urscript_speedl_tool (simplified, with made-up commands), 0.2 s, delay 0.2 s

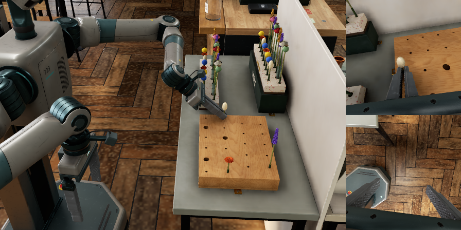R -231 739 671, 0 100 0, -17 0 -99, 128. L 185 862 1196, 74 67 -5, -7 0 -100, 7. Base. Camera 926, -1 58 81, 100 1 0

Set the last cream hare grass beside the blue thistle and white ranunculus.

right: speedl(in_tool([0.000, 0.000, 0.000, 0.00, 0.00, 0.00]), a=5)
right: rq_move(0)
left: speedl(in_tool([0.093, 0.000, -0.079, 0.00, 0.00, 0.00]), a=5)
left: rq_move(240)
set_base([0.000, 0.000, 0.00])
